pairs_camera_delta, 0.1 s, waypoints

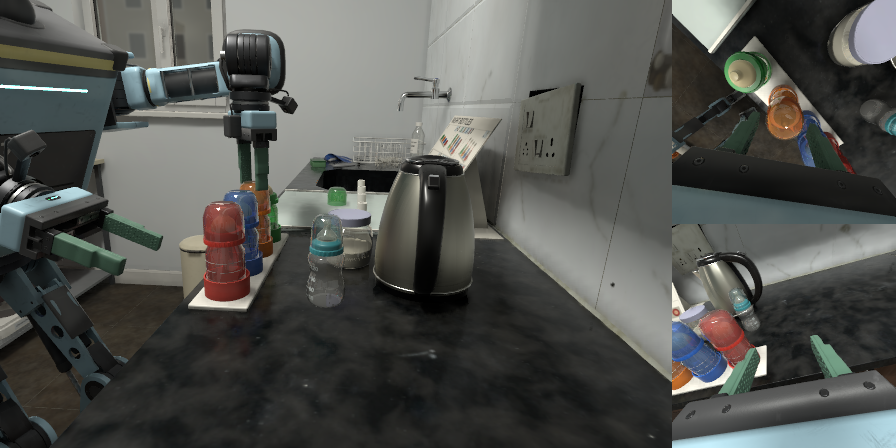R -241 32 484, 92 38 2, -9 27 -96, 72. L -149 -79 732, -2 96 27, 54 23 -81, 66. Base. Camera 276, 3 -96 -27

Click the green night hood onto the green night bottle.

R: position x=+1 y=-1 z=+1 rotation rx=+0.1 ry=-0.3 rz=-0.2 | L: position x=+21 y=-34 z=+31 rotation rx=-0.2 ry=-0.1 rz=-0.4 grip=+9 | base forward=+0 left=+0 turn_left=+0.0
